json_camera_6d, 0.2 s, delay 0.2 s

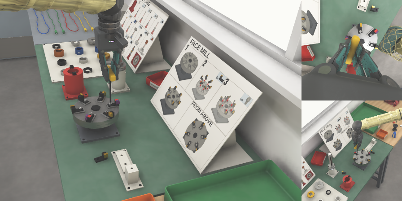R -130 -89 1028, -5 84 53, -93 15 -32, 17. Camera 700, 5 -84 -54
{"arm": {"position": [-0.130, -0.089, 1.028], "rotation": [0.354, 0.514, -0.781, -0.934, 0.150, -0.325], "gripper": 0.017}}

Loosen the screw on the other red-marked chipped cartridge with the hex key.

{"arm": {"position": [-0.131, -0.081, 1.033], "rotation": [0.354, 0.514, -0.781, -0.934, 0.150, -0.325], "gripper": 0.000}}
